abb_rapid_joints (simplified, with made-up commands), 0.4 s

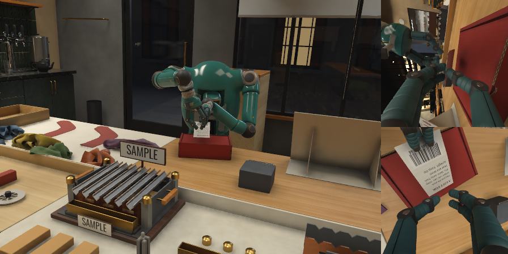R joints 110 35 -60 48 99 -91 -30, 647 -45 155, -6 34 -94, 40 87 29, 16, tips 0 -17 145, 12 16 147, -12 16 147. L joints 55 10 -47 119 -37 -86 53, 539 -31 150, 98 -6 -19, -19 -2 -98, 0, tips 0 11 144, 12 -4 146, -12 -5 146. Torso joints 401. Base. Camera 2037 7 530, -96 -6 -26, -8 100 4
T_ROB_R: MoveAbsJ [109.9,35.0,-60.0,47.5,98.6,-90.6,-30.2], v10, fine, tool0;
T_ROB_R: g_MoveTo 15.8;
T_ROB_R: Set_thumb [0.0,-17.1,145.3];
T_ROB_R: Set_index [11.5,16.0,146.8];
T_ROB_R: Set_middle [-11.5,15.6,146.7];
T_ROB_L: MoveAbsJ [55.4,10.2,-47.2,118.6,-37.4,-85.8,53.4], v10, fine, tool0;
T_ROB_L: g_MoveTo 0.0;
T_ROB_L: Set_thumb [0.0,10.7,144.0];
T_ROB_L: Set_index [11.5,-3.9,145.7];
T_ROB_L: Set_middle [-11.5,-4.7,145.5];
Set_torso [401.3];
Set_base [0.0,0.0,0.0];

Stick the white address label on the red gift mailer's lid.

T_ROB_R: MoveAbsJ [109.5,35.0,-60.0,48.2,98.5,-90.3,-29.9], v10, fine, tool0;
T_ROB_R: g_MoveTo 15.9;
T_ROB_R: Set_thumb [0.0,-17.8,146.1];
T_ROB_R: Set_index [11.5,15.4,146.4];
T_ROB_R: Set_middle [-11.5,15.9,146.8];
T_ROB_L: MoveAbsJ [55.6,9.8,-46.2,118.3,-35.5,-86.5,52.6], v10, fine, tool0;
T_ROB_L: Set_thumb [0.0,8.1,143.1];
T_ROB_L: Set_index [11.5,-2.1,145.4];
T_ROB_L: Set_middle [-11.5,-3.5,145.3];
Set_base [0.0,0.1,0.0];
